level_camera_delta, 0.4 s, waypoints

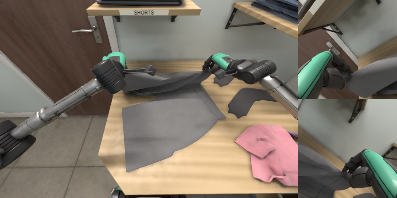R 281 336 462, -10 88 46, -17 -47 86, 0, tips 16 47 122, 21 58 126, 4 55 125, -12 51 122, -27 53 109. L -107 291 389, -8 88 46, 15 47 -87, 0, tips 12 -47 121, 22 -53 126, 3 -56 126, -12 -48 121, -28 -50 110. Base. Head 0 42. Camera 1274, 0 77 64, 100 0 0

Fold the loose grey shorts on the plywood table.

R501499500500500500500t503523487i498481493m501492496r500501500l500500500 L500499500500500500501t507476487i498518492m501512494l500499500 B500500500
